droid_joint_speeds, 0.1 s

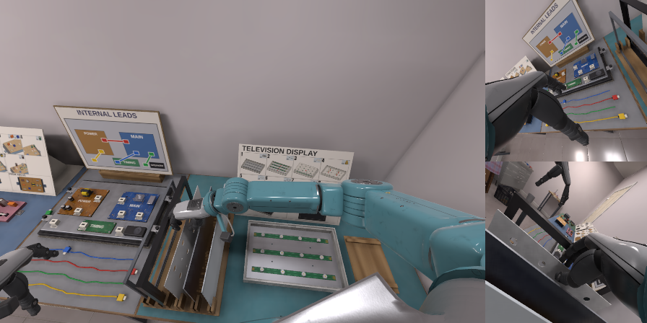R joints 46 27 -76 94 50 -31 0, 425 34 194, 12 27 -96, 42 86 29, 20, tips 15 30 124, 24 64 125, 7 65 125. L joints -10 43 4 127 32 -74 23, 375 347 246, 0 0 -100, -100 0 0, 96, tips 15 12 123, 21 -106 124, 4 -106 125. Torso joints 511. Base. Head -20 45. Camera 96 -28 751, 67 -25 -70, -35 -94 0

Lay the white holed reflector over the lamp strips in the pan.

[0.01, -0.01, 0.00, -0.01, 0.01, 0.00, 0.00, 0.88, 0.000, 0.021, 0.000, 0.000, -0.015, 0.000, 0.000, -0.020, 0.000, 0.00, 0.00, 0.00, 0.00, 0.00, 0.00, 0.00, 0.00, 0.000, 0.000, 0.000, 0.000, 0.000, 0.000, 0.000, 0.000, 0.000, 0.000, 0.000, 0.000, 0.00, 0.00, 0.00]
